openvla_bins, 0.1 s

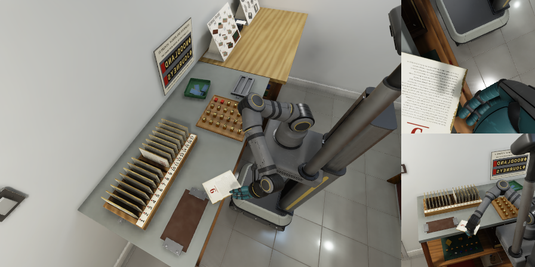R 146 265 834, -86 21 47, 50 56 67, 21, tips 13 23 104, 18 56 106, 3 57 105. Base. Camera 887, -4 -59 -81

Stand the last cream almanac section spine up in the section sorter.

130 136 133 128 128 128 67 128 128 128 128 128 128 128 128 128 128 128 128
